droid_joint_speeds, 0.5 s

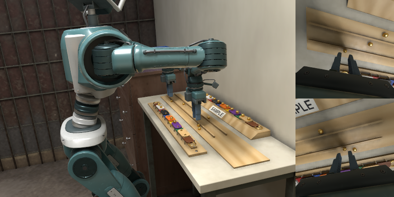R joints 89 20 -108 101 -95 73 82, 410 -38 854, 1 -1 -100, -1 -100 1, 22. L joints 86 69 -105 107 -97 72 40, 413 344 854, 1 -1 -100, 1 -100 1, 22. Torso joints 393. Base. Camera -9 -1038 1283, 20 94 -29, 97 -23 -9

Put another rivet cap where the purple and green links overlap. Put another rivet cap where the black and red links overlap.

[-0.11, -0.03, -0.06, -0.08, -0.11, -0.09, -0.01, 0.80, -0.13, -0.05, -0.04, -0.07, -0.08, -0.15, 0.01, 0.80, 0.000, 0.000, 0.000, 0.000]
